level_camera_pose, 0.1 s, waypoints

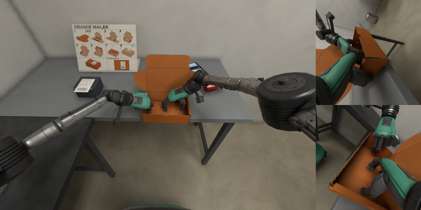R 83 549 480, 0 100 3, -100 0 5, 63, tips 13 9 124, 22 87 125, 6 87 125, -10 41 64, -22 40 58. L -67 534 479, 5 83 55, -100 3 5, 9, tips 15 -33 124, 23 -59 124, 6 -57 124, -11 -43 55, -22 -41 54. Base. Head 2 46. Camera 1415, 0 73 68, 100 0 0
R521637370500600503400500505063t500500500i500500500m500500500r500500500l500500500 L483633370505583555400503505009t500500500i500500500m500500500r500500500l500500500 B500500500 E500500

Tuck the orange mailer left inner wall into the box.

R521642369501600502400501503064t502499501i502499501m500499501 L482638370501585553400498505000t505460478i498517493m499517490r500501503l501499499 B501500500
